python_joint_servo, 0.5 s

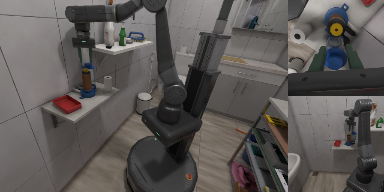R joints 39 29 68 0 83 65, 423 -377 206, 0 0 -100, 97 -23 0, 39. Torso joints 305. Base. Camera 593 442 443, -52 -70 -49, -83 55 11
arm.servo_j([0.679, 0.512, 1.183, -0.001, 1.445, 1.127])
arm.gripper.move(0.039)
torso.move(0.305)
base.move(0.000, 0.000, 0.000)

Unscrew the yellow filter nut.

arm.servo_j([0.628, 0.501, 1.246, 0.000, 1.399, 2.256])
